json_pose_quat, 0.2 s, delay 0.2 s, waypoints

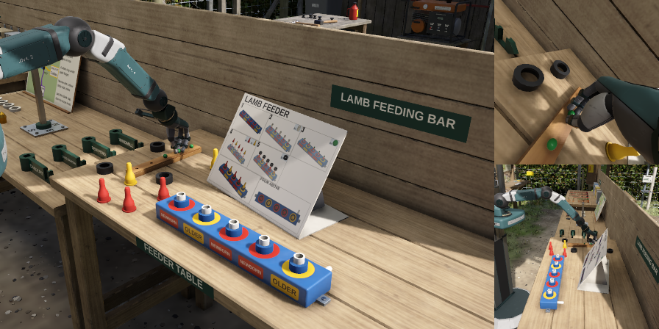R 685 360 35, 0 0 -100, 88 48 0, 7, tips 15 33 124, 25 55 126, 6 56 125. Base. Camera 168 -1169 698, 42 81 -41, 89 -45 1
{"arm": {"position": [0.685, 0.360, 0.035], "rotation": [0.001, -0.510, -0.860, 0.002], "gripper": 0.007, "thumb": [0.015, 0.033, 0.124], "index": [0.025, 0.055, 0.126], "middle": [0.006, 0.056, 0.125]}, "base": [0.000, 0.000, 0.000]}

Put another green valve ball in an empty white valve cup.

{"arm": {"position": [0.681, 0.329, 0.085], "rotation": [0.002, -0.509, -0.861, 0.001], "gripper": 0.000, "thumb": [0.016, 0.037, 0.123], "index": [0.023, 0.053, 0.125], "middle": [0.006, 0.055, 0.125]}, "base": [-0.001, 0.000, 0.001]}
